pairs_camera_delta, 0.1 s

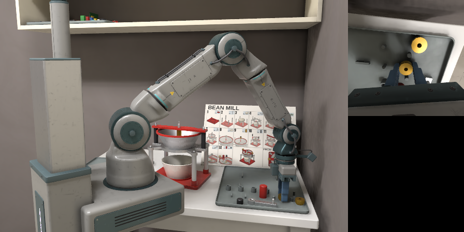R 377 276 1162, 0 98 18, -5 18 -98, 29. Base. Camera 495, 0 -98 -17

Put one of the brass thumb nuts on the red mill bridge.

position x=-9 y=-34 z=-1 rotation rx=+0.0 ry=-5.3 rz=-0.9 grip=-28 | base forward=+0 left=+0 turn_left=+0.0
